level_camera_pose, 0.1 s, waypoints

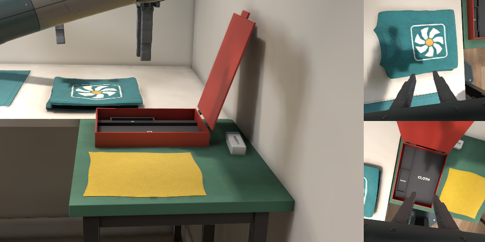R -83 235 1297, 0 100 0, 24 0 -97, 46. L -367 272 1673, 10 99 -14, 19 -16 -97, 46. Base. Camera 1255, 1 30 95, 100 -4 0
R479559574500600500524500403046 L408568668510599486519484403046 B500500500

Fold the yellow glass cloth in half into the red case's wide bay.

R481561572500600500525500403046 L411569665517595476514473405046
